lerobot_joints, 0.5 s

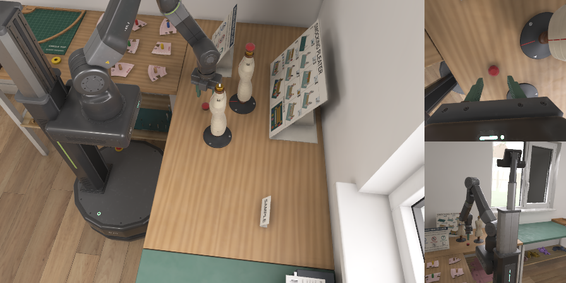R joints -28 44 107 0 29 133, 438 129 83, 0 -1 -100, 97 -24 0, 54. Torso joints 502. Base. Camera 541 -737 1096, -5 54 -84, 99 11 1
{"j1.pos": -28.3, "j2.pos": 44.0, "j3.pos": 107.1, "j4.pos": -0.3, "j5.pos": 29.1, "j6.pos": 132.7, "grip.pos": 49, "t1.pos": 502.3, "forward.pos": 0.0, "left.pos": 0.0, "turn_left.pos": 0.0}

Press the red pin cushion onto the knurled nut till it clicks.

{"j1.pos": -29.0, "j2.pos": 49.8, "j3.pos": 107.6, "j4.pos": -0.4, "j5.pos": 22.5, "j6.pos": 132.7, "grip.pos": 49, "t1.pos": 502.3, "forward.pos": 0.0, "left.pos": -0.1, "turn_left.pos": 0.0}
